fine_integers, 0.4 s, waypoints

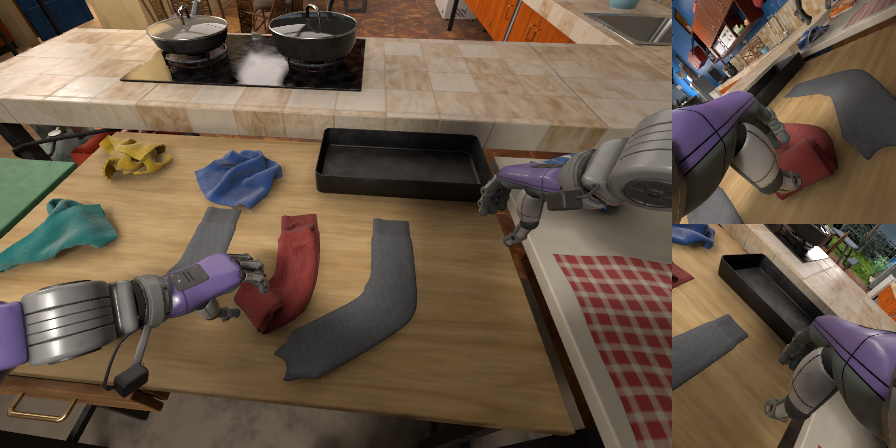R 479 -259 952, 0 0 -100, 98 19 0, 50, tips 15 15 124, 21 79 125, 4 80 125, -13 80 122. L 393 146 861, 22 -23 -95, -67 68 -31, 42, tips 15 -18 125, 21 -75 126, 4 -75 126, -13 -76 121. Base. Head 0 49. Camera 167 0 1305, 66 0 -75, 0 -100 0
47919,-25911,95222,-20017,-24210,1,4976,1509,1458,12400,2085,7899,12531,386,7970,12495,-1264,8035,12177,39331,14644,86057,-11316,27678,-4468,4186,1471,-1848,12460,2109,-7525,12559,399,-7543,12561,-1279,-7561,12135,0,0,0,14,8496

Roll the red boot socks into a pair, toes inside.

47914,-25909,95228,-20046,-24203,6,4964,1534,1424,12392,2082,7919,12533,382,7957,12491,-1268,8076,12174,38895,14894,83972,-11366,27354,-5064,4199,1483,-1801,12461,2105,-7544,12556,402,-7562,12558,-1276,-7577,12131,1,3,0,24,8491
